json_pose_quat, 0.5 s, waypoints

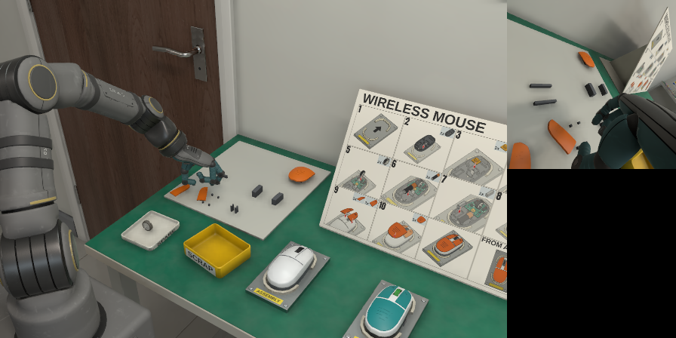R 501 49 44, 0 0 -100, 50 -86 0, 18, tips 13 18 90, 14 61 91, 5 36 62. Base. Camera -257 -627 756, 68 48 -55, 56 -83 -2
{"arm": {"position": [0.501, 0.049, 0.044], "rotation": [0.002, 0.965, 0.261, 0.000], "gripper": 0.018, "thumb": [0.013, 0.018, 0.090], "index": [0.014, 0.061, 0.091], "middle": [0.005, 0.036, 0.062]}, "base": [0.000, 0.000, 0.000]}

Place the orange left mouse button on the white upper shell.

{"arm": {"position": [0.502, 0.054, 0.039], "rotation": [0.002, 0.971, 0.240, 0.002], "middle": [0.005, 0.036, 0.063]}}
